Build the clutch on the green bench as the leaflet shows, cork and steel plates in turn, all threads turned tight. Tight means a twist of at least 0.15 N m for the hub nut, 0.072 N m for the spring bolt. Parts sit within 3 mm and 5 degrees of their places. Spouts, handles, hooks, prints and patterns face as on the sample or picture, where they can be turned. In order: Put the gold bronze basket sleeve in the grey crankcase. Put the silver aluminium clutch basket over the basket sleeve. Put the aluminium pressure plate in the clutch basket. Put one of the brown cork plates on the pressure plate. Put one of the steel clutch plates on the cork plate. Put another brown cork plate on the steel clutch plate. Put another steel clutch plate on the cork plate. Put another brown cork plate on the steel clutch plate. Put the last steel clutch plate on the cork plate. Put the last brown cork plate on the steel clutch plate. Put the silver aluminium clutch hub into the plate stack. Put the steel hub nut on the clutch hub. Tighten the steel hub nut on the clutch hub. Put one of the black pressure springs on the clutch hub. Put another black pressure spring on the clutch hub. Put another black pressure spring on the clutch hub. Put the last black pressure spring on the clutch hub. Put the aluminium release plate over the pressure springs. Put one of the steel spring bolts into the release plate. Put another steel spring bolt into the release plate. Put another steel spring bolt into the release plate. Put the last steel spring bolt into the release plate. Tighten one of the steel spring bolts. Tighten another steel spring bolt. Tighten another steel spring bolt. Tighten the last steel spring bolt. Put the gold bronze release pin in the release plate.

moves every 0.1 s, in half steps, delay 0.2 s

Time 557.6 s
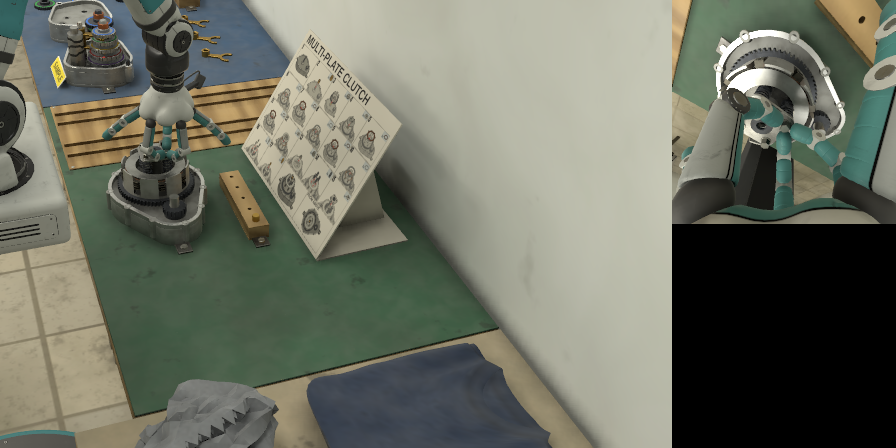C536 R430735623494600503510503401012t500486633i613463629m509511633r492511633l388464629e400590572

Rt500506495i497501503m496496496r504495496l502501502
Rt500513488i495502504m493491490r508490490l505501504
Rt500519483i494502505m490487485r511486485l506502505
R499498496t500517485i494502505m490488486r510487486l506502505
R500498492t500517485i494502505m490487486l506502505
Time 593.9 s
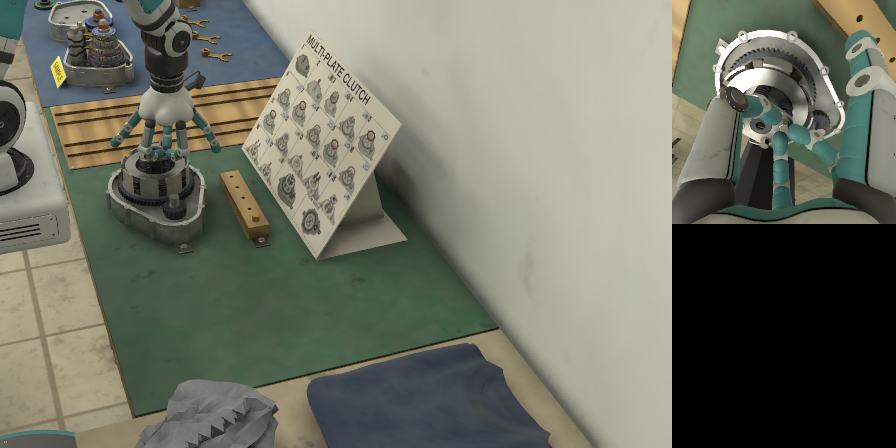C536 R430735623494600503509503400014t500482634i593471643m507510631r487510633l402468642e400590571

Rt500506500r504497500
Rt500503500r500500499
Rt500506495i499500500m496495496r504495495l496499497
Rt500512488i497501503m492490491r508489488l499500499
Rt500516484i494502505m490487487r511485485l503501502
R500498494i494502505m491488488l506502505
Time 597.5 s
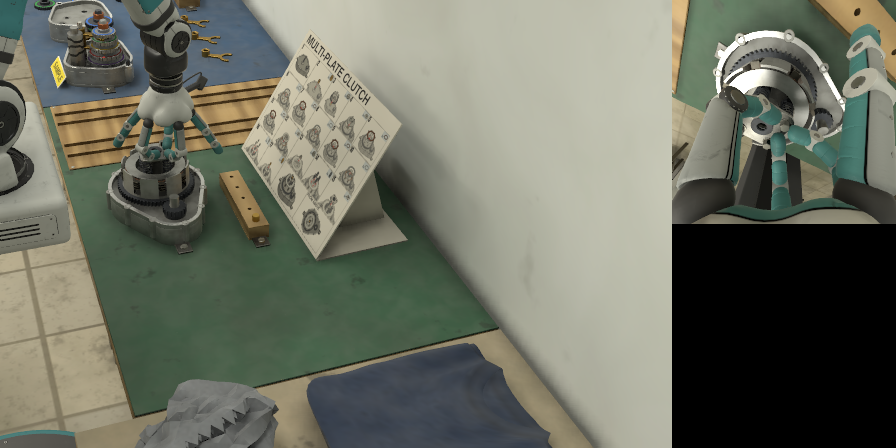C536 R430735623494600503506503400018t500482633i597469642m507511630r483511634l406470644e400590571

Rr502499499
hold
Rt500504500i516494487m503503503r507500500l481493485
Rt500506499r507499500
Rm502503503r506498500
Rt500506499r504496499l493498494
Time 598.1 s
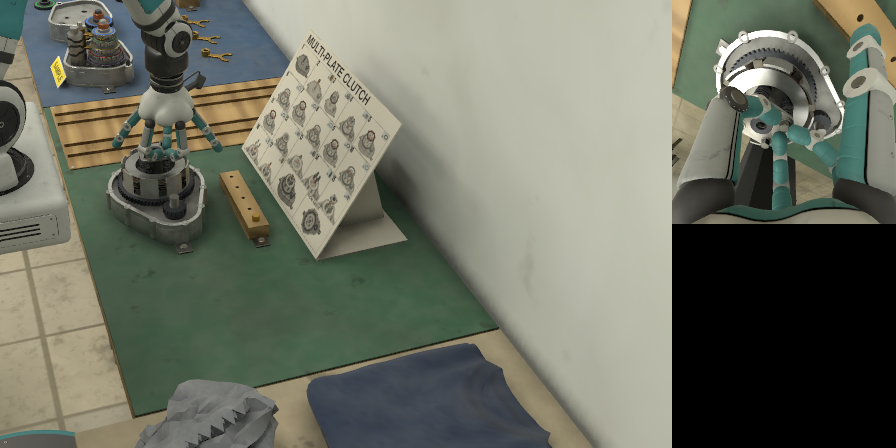C536 R430735623494600503508504400014t500483633i599468641m507510630r488510633l404469642e400590571

Rt500505500r501500499
Rt500502498m499498498r502498497
Rt500508492i496502504m495492494r506492492l504502504
Rt500514486i494502505m491488489r510487487l506502505
R500500494t500516485i494502505m491488489r511486486l506502505
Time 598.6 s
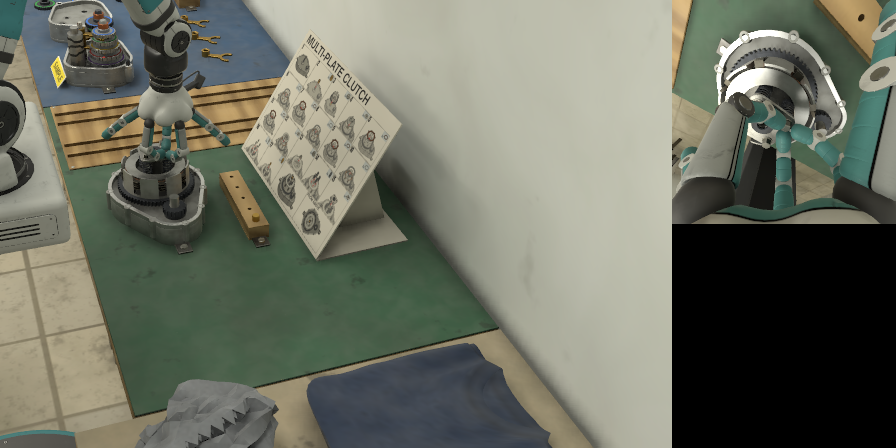C536 R430735623494600503508504400009t500490633i612463629m509513632r493509633l387463629e400590571

R501498490i494502505l506502505
R501498487500506500500i494502505l506502505
R503500486497520500500i494502505l506502505
R504500484497532500500i494502504l506502504
R506500483499536501500i494502504l506502504
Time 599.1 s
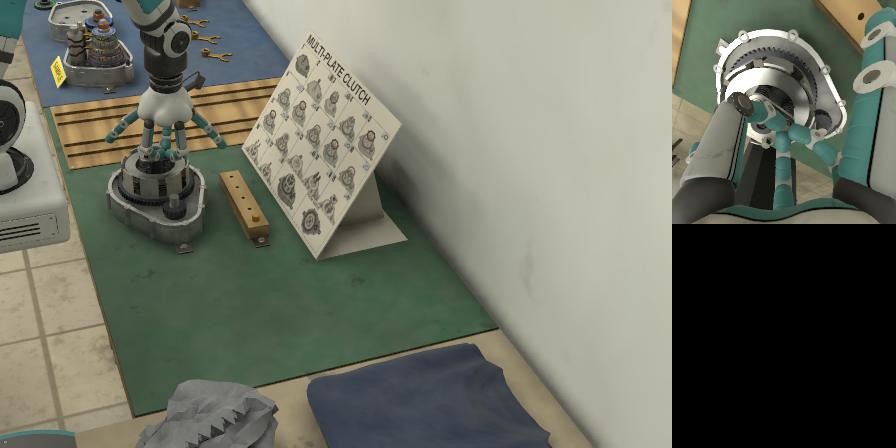C536 R430735622494600503507504400006t500490631i605466636m508510631r493508632l395466636e400589571

R507500482499538501500m491490489l506502504
R508500480497538503500i495502503l507502504
R508500480497530503500
hold
Rt500520483i497501501m494493491l503501501
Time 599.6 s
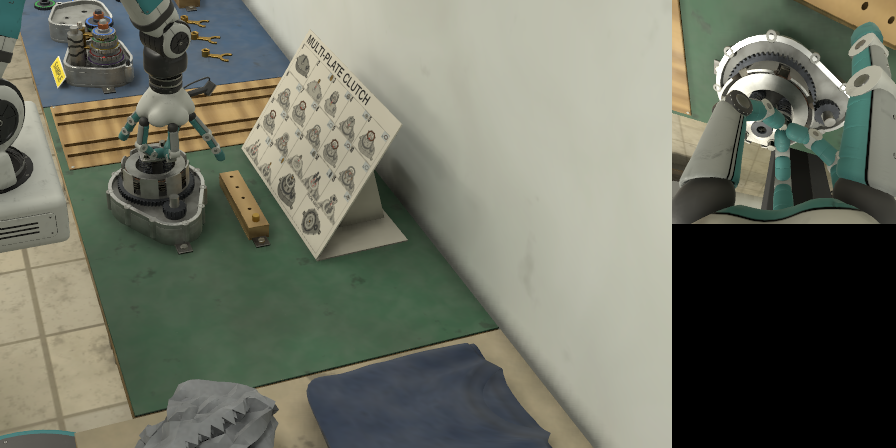C536 R430735622495600503479502402005t500487633i597468641m507507630r493506632l403469641e400589571

hold
Rt500520482i497501501m495494493l503501501
R499502487t500511492i500500501m497497497r508494493l501500500
R497502494t500500499i502499499m500500501r500499500l498499499
R494502500t500499500m500501500r500501500l498499499
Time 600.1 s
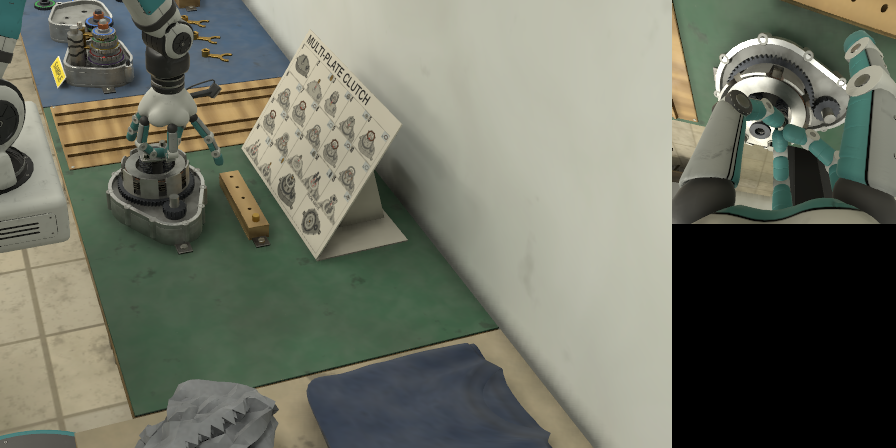C536 R431735621494600504470502405005t500487634i592470644m504505627r490506633l409471644e400589570

R493502504t500499500m501501500r500501500
R494500506t500499500m501502500r500501499l499500500
Rt500499500r499501500
Rt500496500m502503500r497503500
R497500500t500497500r496503500
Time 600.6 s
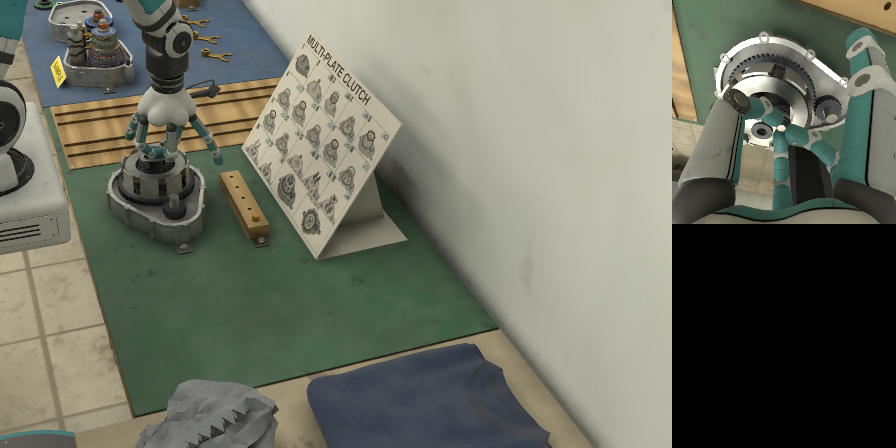C536 R430735622494600503470501405008t500485634i594469643m506507628r490507633l408470644e400590571

Rt500498500m501502499
Rr495502501
Rm499499500r495502502
R499500499501500499500r495502502
Rr495502503
R499500499501492499500r494501503
R499502499501478499500
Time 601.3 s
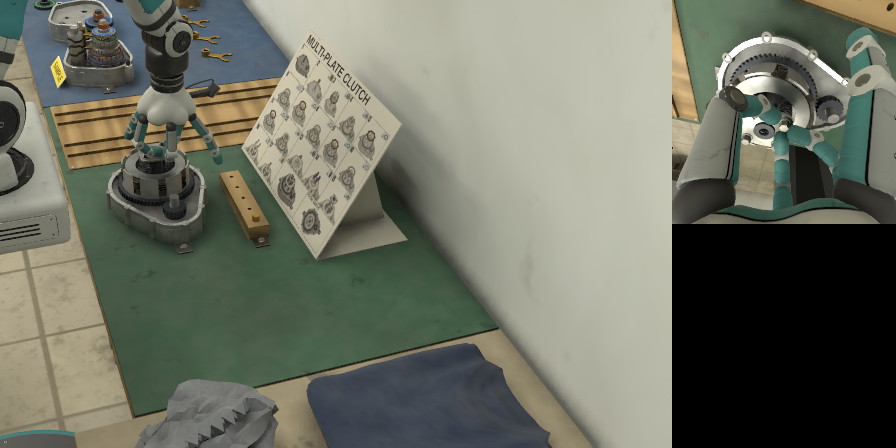C536 R430735622494600503470501405013t500482634i594469643m507509628r489509631l408470644e400590572

R499502499501468499500m499498499
R497500497503466497500r497502503
R499500499503464497500
R497500500503464497500r501501500
R497500500503472500500r503500500
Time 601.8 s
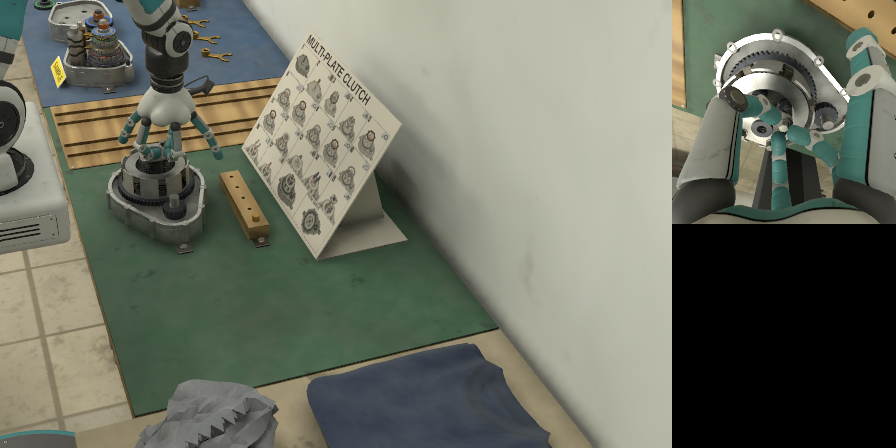C536 R430735622494600502490502401016t500482634i594469643m507509628r485510633l408470644e400590572

Rm499497499
R499500499500496500500r502499499
hold
Rm499497498
Rt500504500i519494486m503503504r507499500l480493485
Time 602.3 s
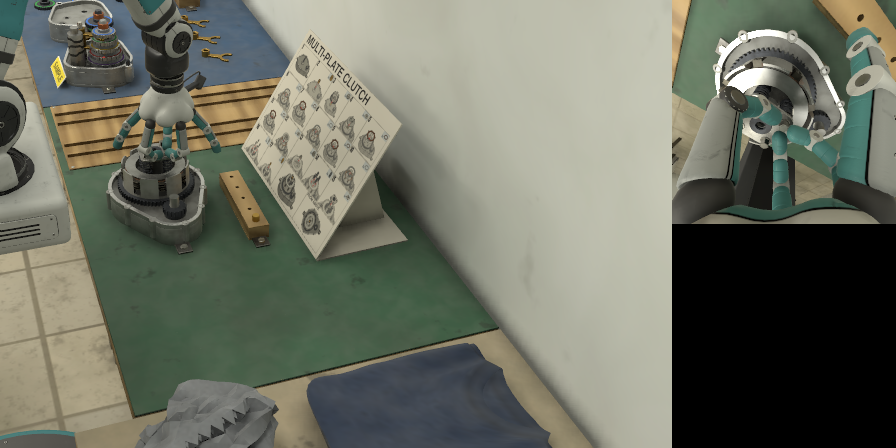C536 R430735622494600503509504400014t500482633i594469643m507509628r487510634l408470644e400590571

Rt500506500r507498500
Rm503504504r507498500
Rt500506499r502500499
Rt500506500
Rt500503498m498498499r504496497l499500500
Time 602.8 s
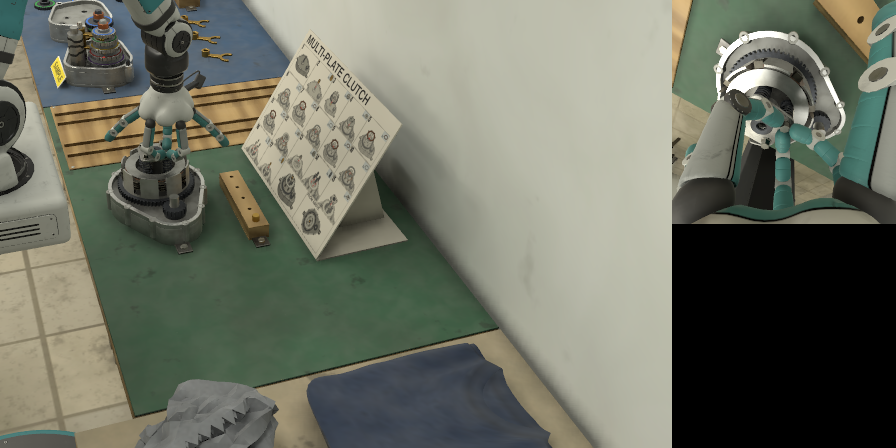C536 R430735623494600503509504401011t500487633i610464631m509512632r492509634l390464631e400590571

Rt500509492i497501503m494492494r508490492l502501502
Rt500514485i494502505m491487489r512485486l505502505
R500500494t500517483m491488488r513484483l506502505
R500500492t500518483i494502505m491488489r513483483l506502505
R500500489500508500500t500518482i494502505l506502505
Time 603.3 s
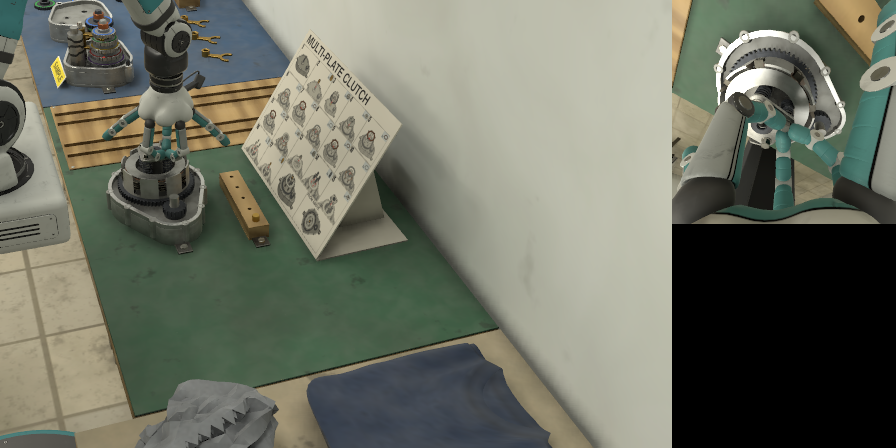C536 R430735623494600503509504401007t500489633i610464631m508510631r492509634l389464631e400590572

R501500487497522500500i494502505l506502505
R503502489497532500500i494502504m491489489l506502504
R504502487497536500500i494502504m490490489l506502504
R506502486497538503500i494502504r511484483l506502504
R507502484497538503500t500520481i493502504m489491489l507502504
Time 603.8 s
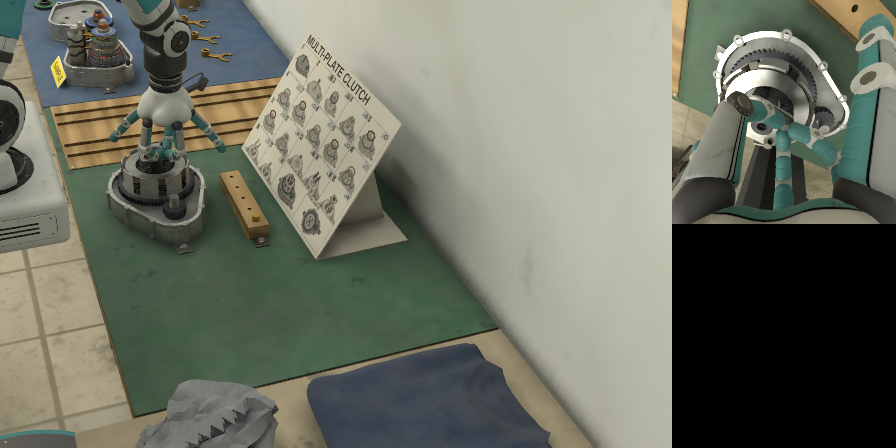C536 R430735622495600503499503400007t500488634i602467638m508509631r493508634l397466637e400589571

R504502484497530500500i493502504m490490488r512485483
hold
R504502484499504501500i496502502l504502502
hold
Ri498501501l504501502
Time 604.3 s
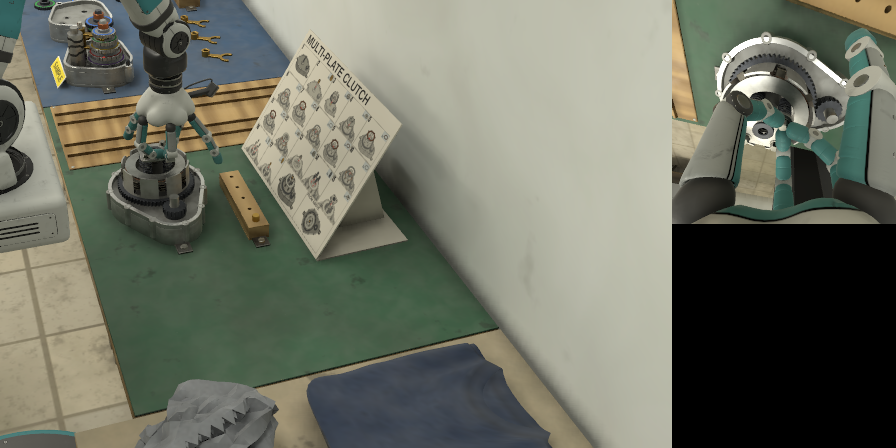C536 R430735622495600503471502404006t500487634i592470644m507507631r493508634l406469643e400589571

hold
R503502489t500511491m495495495r507492492l501500500
R501502493t500501500i501500500m500499500r501500500l498500499
R500502497t500499500m500501500r500501500l498500499
R500500500t500499500m501501500r499501500
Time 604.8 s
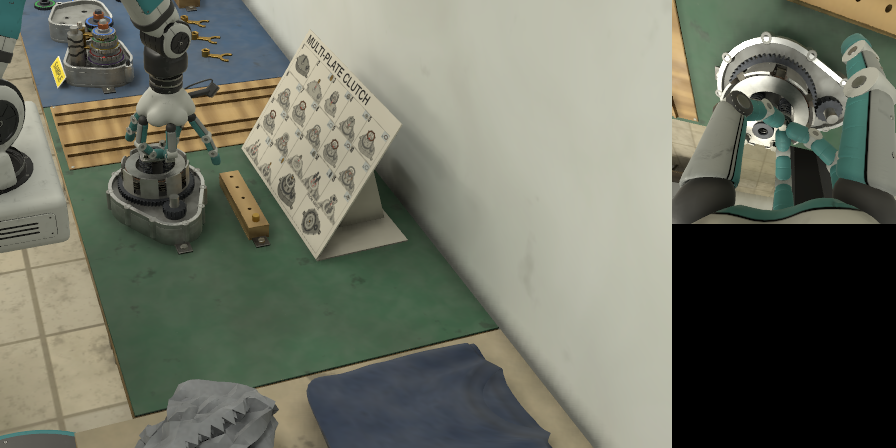C536 R430735622495600504471502404006t500487634i590471645m507507631r493508634l411471645e400589571

R499502501t500499500m501502500r499502500
Rt500498500
Rt500495500m503504500r497504500
Rt500494501r497504500
Rt500494501r496505500
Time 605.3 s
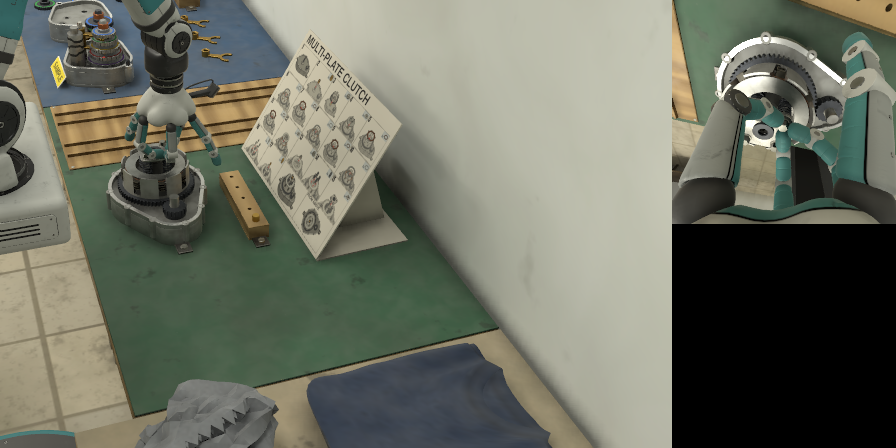C536 R430735622494600503470501405009t500486633i591471645m508509631r493509633l409471644e400590571

R499498499m500500501r496504501
Rm499499500
Rt500498501r497502502
Rt500499501
R499496499r498500502
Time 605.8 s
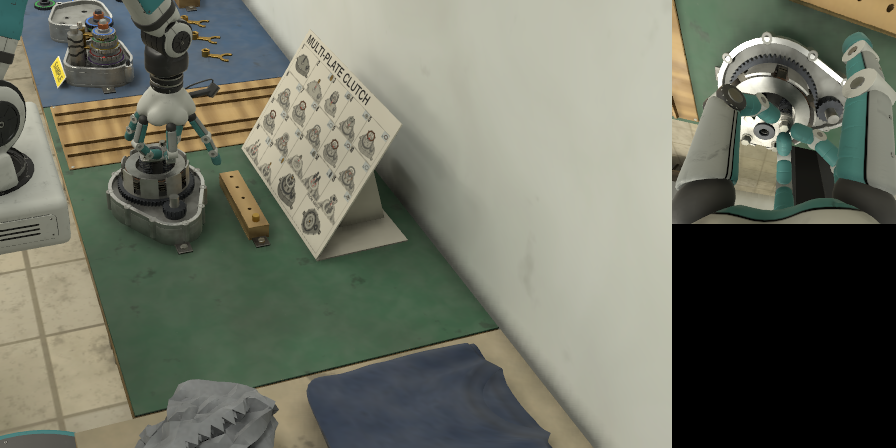C536 R430735622494600503470501405019t500480634i591471645m510511631r490514633l409471644e400590572

R499492499r498499501
R499488499t500501501r498498501
R500484497t500502500r499498500
R499484496t500503499i509497495m500501501r501500499l491497495
R499486496t500503498i515495490m500502501r502500498l485495491
R499490499i515495490l485495490
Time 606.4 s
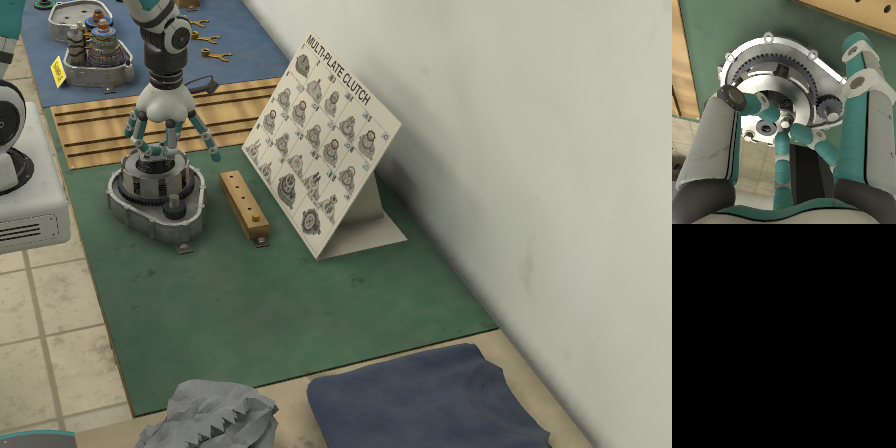C536 R430733623494600503470501405019t500480635i591471645m510511631r488513635l409471644e399589570

Rt500502499i513495490m500502501r501500499l488496491
Ri509497492l491497493
R500498497r501500500
Ri503499497l496499497
R506496494500496500500l498499498
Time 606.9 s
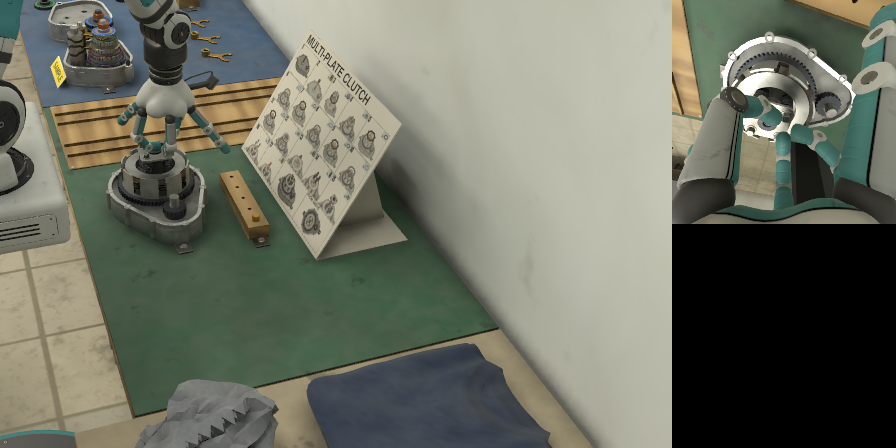C536 R430731623494600503470501405017t500483633i610464632m509513632r490513633l391465633e398588569

R517496489501490499500
R535496482501478499500
R555496473500462497500i504499496
R566498470501448496500
R569498470501440496500
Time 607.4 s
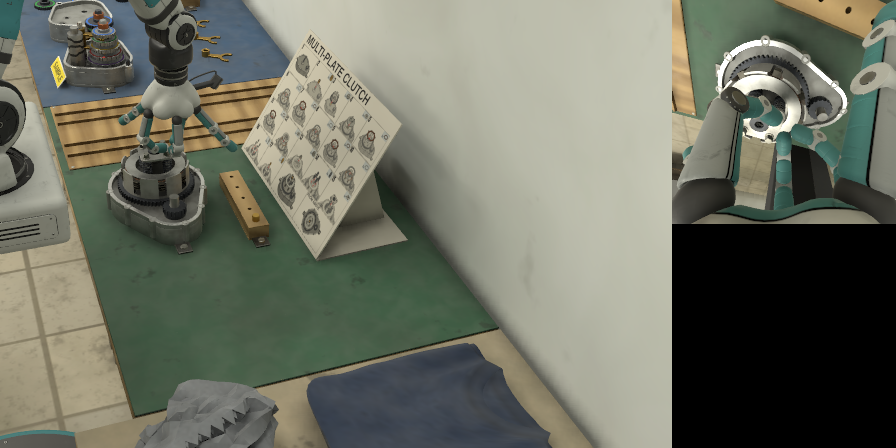C536 R434731621495600503478502402016t500484633i610464632m509513632r490513633l389464630e400588568

R565502469501438496500
R561506470501438496500
R557514475500438494500
R554520477500436494500
R551530477500436494500
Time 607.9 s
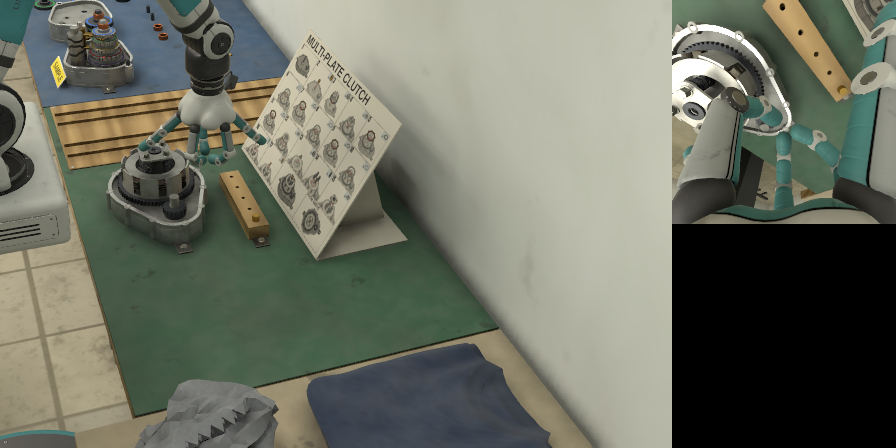C536 R450731614496600502526503403016t500484633i611464631m509513632r490513633l389464631e407590567

R550538476499438496500
R550544476500440497500
R551548477500442497500
R542544480500452497500
R533534484500468497500
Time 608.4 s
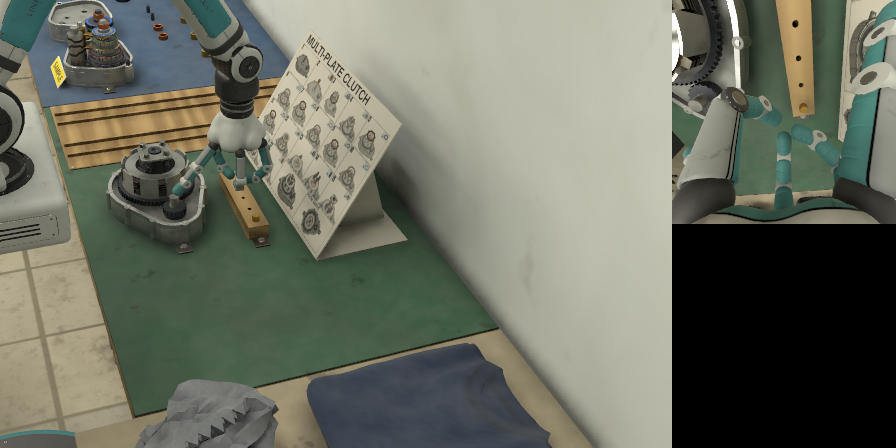C536 R466741608499600500578501438016t500484633i611464631m509513632r490513633l389464631e418597569

R520520489500482497500
hold
hold
hold
hold
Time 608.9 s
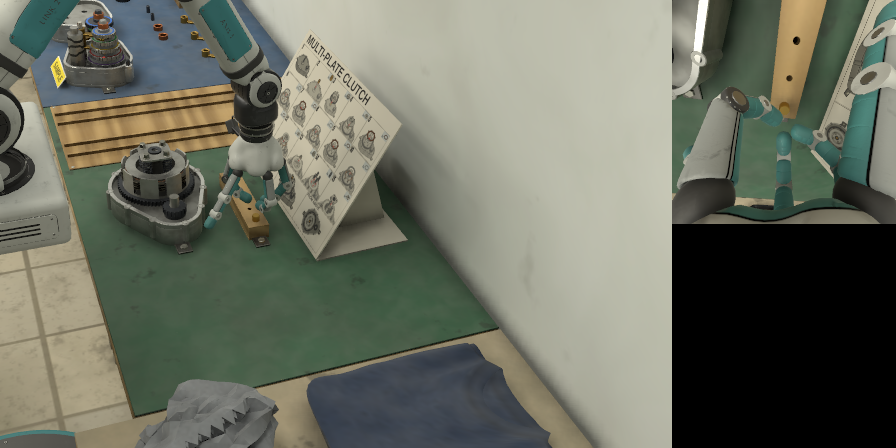C536 R474749605501600500592500461016t500484633i611464631m509513632r490513633l389464631e426602571

R500512497t500498500m501502501r499501500
R501528499499500501500t500496500m503504501r498504500
R501534499
R499532499m502502500
R497524497r499501500
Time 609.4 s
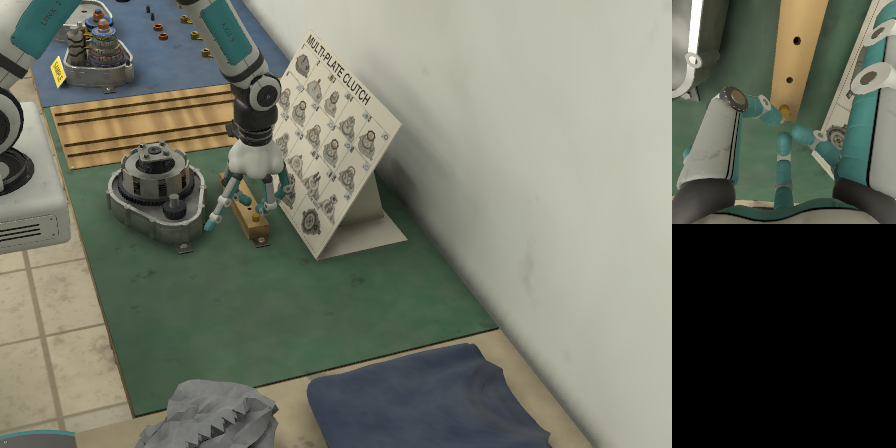C536 R474752605500600500592500461019t500482633i611464631m510514633r490514633l389464631e427604572

R497516497
R500508497
R500502497
hold
hold
